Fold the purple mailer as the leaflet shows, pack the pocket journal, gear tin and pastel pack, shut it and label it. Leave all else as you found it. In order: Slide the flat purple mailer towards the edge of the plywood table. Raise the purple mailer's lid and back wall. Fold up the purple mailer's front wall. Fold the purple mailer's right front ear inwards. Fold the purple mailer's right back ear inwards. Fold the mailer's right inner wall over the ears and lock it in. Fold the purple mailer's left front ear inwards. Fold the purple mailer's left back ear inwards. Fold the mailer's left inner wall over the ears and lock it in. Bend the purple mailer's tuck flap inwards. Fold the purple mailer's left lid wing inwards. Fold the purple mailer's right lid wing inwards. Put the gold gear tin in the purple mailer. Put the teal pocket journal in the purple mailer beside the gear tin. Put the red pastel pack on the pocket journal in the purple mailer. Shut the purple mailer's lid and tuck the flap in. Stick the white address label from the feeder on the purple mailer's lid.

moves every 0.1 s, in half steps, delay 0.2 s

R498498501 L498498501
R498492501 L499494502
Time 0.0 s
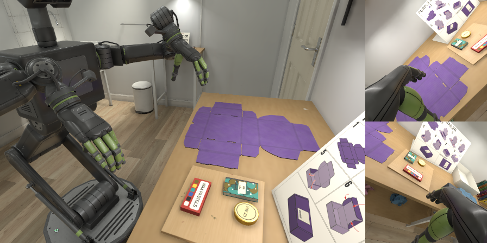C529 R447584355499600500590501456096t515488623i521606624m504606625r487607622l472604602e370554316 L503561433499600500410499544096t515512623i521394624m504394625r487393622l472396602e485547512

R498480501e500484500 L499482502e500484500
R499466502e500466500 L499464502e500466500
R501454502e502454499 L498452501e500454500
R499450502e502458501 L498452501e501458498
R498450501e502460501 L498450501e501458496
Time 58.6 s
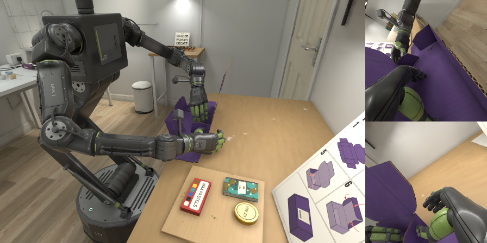C529 R524605417527524593595509470042t515518624i521575625m504575625r488576621l472578609e413581376 L516614459521598494515503599096t514513622i521398625m504393625r488393621l472396602e488567556

R486498554497496488500t501510498i500496499m500498499r500496500l500496500e489512511
R484496555496496484500t500504500i500497500m500497500r500496500l500495500 Li502510502
R490496539497498488500t500499501i500497500m500498500r500496500
Rt500501500i500496500m500498500l500497500 Li502509502
Rt501505499i500495499m500497500r500497500l500497500
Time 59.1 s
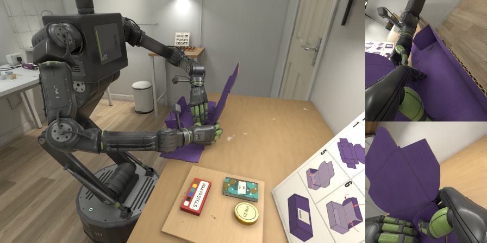C529 R522605430528524593596498472026t515529623i521570625m504570625r488568621l472570609e413585380 L516614459521598494515503599096t514513622i521398625m504393625r488393621l472396602e488566556

R501500502t501507498i500495499m500497500
Rt501507498i500495499m500497500r500498500
Rm500498500l500499500
Rt500501500i500499500m500500499
R500500500t499497501i500501500m500502500r500501500l500501500
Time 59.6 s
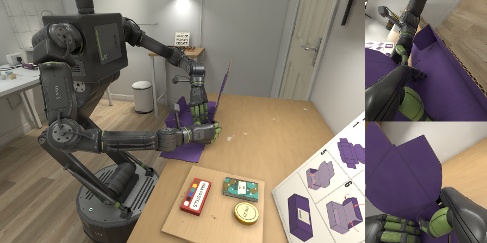C529 R522605431528524593596498472016t516535622i521566624m504566625r488565621l472567609e413585381 L516614459521598494515503599096t514513622i521398625m504393625r488393621l472396602e488566556

R494498485t499496501i500502500r500502500
R486498467499500498500t500498501i500501500m500500501r500501500l500501500
R483500451500500500500t500497500i500502500m500502500r500502500l500502500 Li501510502
R482502442t500497500i500502500m500503500r500503500l500503500
R498496423501502508500t500489500i500506500m500507500r500509500l500511500
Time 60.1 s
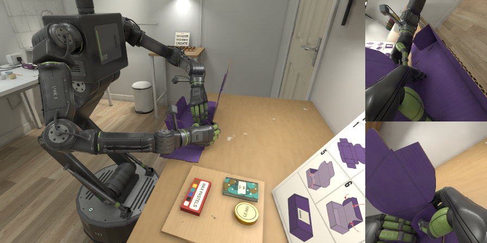C529 R520605424528524593596498472023t515531623i521570625m504568625r488566621l472568609e410585379 L516614459521598494515503599096t514513622i521398625m504393625r488393621l472396602e488566556

R513492403504504516500t500495501i500502500m500501500r500504500l500505500
R506488396504506516500t500497501i500498500
R479490405502506510500t500501501i500498500m500498500r500497500l501497500e482468467
R442494440502514504500t500504501i500497501m500496501r500495500l501495500e431476464
R408498482501524502500i500493501m500493501l500492500
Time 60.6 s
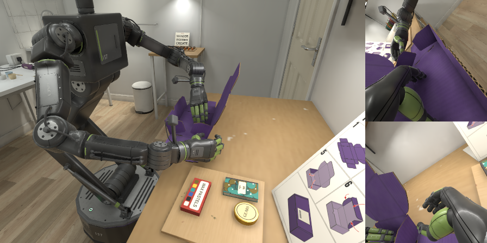C529 R518603399529524593595508468032t515524624i521571625m504571625r488571621l472574609e408578372 L516614459521598494515503599096t514513622i521398625m504393625r488393621l472396602e488566556

R394504512498526494500t500504500i500490500m500496500r500495500l500495500 Li502510502
R395506518493522488500t500505500i500493500m500494500r500495500l500495500
R399514517484516478500t500505500i500493500m500495500r500495500l500494500e378526550
R398522515473510466500i500495500m500495500r500495500 Li502511503
R394530512464508456500t500505500i500493500m500494500r500495500l500494500
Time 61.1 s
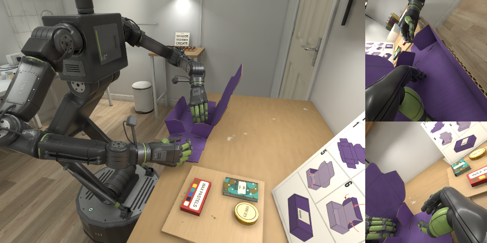C529 R492604399549526583587498450017t515531625i521562626m504563626r488563621l472565610e375577373 L516614459521598494515503599096t514513622i521398625m504393625r488393621l472396602e488567556

R385534511458508453500t499505500i500493500m500495500r500495500l500494500 Li502510502
R394534510462508455500t499505500i500493500m500495500r500495500l500494500e437548655
R440522508478504474500t500505500m500494500r500495500l499493500e473522585
R484510504t500505500i500497499m500494500r500495500
R503504501499498498500t500506499i500498499r500495500 Li502511503
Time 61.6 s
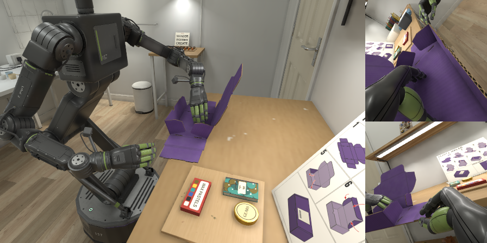C529 R466611400565531570574453452001t515538625i521552626m504555626r488555622l473556610e354592408 L515614459522597494515503599096t514512622i521398625m504393625r488393621l472396602e488567556

Rt501507498i500496499m500498499
Rt502516493i499490496m500496497 Li502510502
Rt502514494i499491496m500497498
Rt501504499i499496499m501500500
R504500500t501501500i500497499m500501501
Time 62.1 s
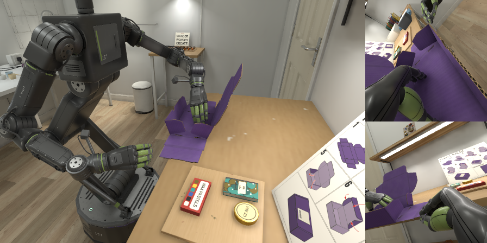C529 R466611400564531570574452453000t515543623i521551626m504550624r488551622l473553610e354592408 L515614459521597494515503599096t514513622i521399625m504393625r488393621l472396602e488567556

R506500500 Li502511503
Ri500497499
Rt501503499i500499500
Li503510502
Li503509502
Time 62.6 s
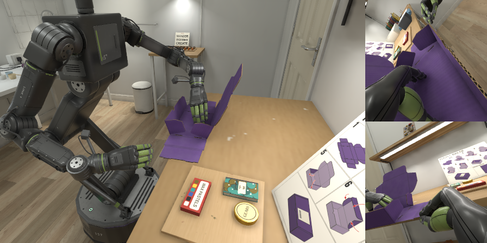C529 R466611400564530570574452453000t514541624i521550625m504551625r488551622l473553610e355592408 L515614459521597494515503599096t514512622i521399626m504393625r488393621l472396602e488567556

hold
Li503509502
hold
hold
hold
Li502509502
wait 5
Li502510502
Rt501503499
L497506508504494505500t505495501i502511502m500502500r500502500l500501501
L499460507506482508500
L498422505505468511500t503497501i502512502m500502500
L489412500505458513500t498501501i499496500
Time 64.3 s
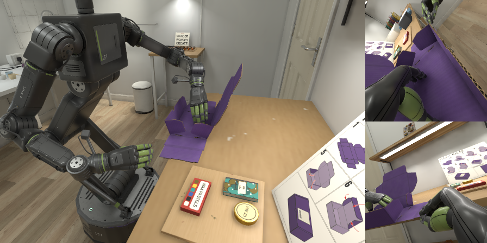C529 R466612400564530570574452453000t514541624i521551626m504551625r488551622l473553610e355592408 L515613460519598497511501599095t517509622i522404626m504394625r488394622l472396603e489565556

L478438499507450517500t497502501i498488498
L471468497507442521500t497502500i498488497
L468486496508436523500i499493498e506500474
L466494497508434523500
L464496498508434523500
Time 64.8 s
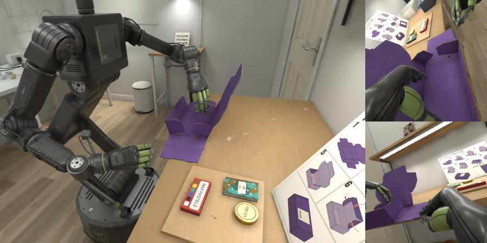C529 R467612400564531570574452453000t514541624i521551626m504551625r488551622l473553610e355592408 L511597460505600507471495596096t516510624i521399626m504395625r488395621l472398603e491562553

L462496499508432523500
L464500498507434521500
L467508499506440519500
R503510503511504506500 L474526500504454516500
R510534504537514515500 L487556501501478508500
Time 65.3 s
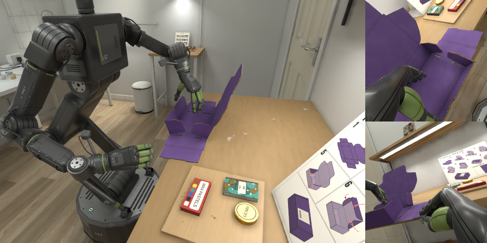C529 R467612400564531570574452453000t514541624i521551626m504551625r488551622l473553610e355592408 L499597459476597508420476555096t515510623i521396625m504395625r488395621l472398603e491566542

R518552506556522524500 L496570502
R521556509563524526500 L500560504500502500500
R534544508551520522500 L502538506502510499500
R560522507524510511500e543522499 L504524509506522498500t500499501
R564496503506502504500t501504499i499497499e545518488 L505520513508532499500t499498501m500497501
